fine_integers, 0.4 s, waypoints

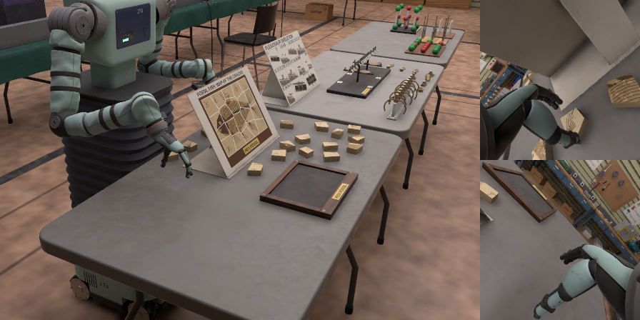R 451 -300 106, 0 0 -100, 100 -9 0, 81, tips 13 -10 103, 18 89 104, 3 90 105. L 286 279 57, 0 0 -100, -99 -11 0, 57, tips 12 -5 104, 18 -75 105, 3 -74 105. Base. Camera 1210 -1375 771, -41 80 -44, 89 46 2
45059,-30000,10606,23141,21232,29,8060,1265,-1041,10328,1781,8902,10427,341,8964,10527,28607,27918,5679,23406,-20932,20,5660,1247,-519,10416,1772,-7472,10502,348,-7407,10524,0,0,0

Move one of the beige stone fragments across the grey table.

45076,-30014,10595,23141,21233,24,8060,1258,-1031,10331,1785,8896,10429,337,8960,10529,28473,28148,5351,24033,-20206,9,5844,1248,-339,10396,1770,-7549,10485,348,-7442,10525,-4,3,0
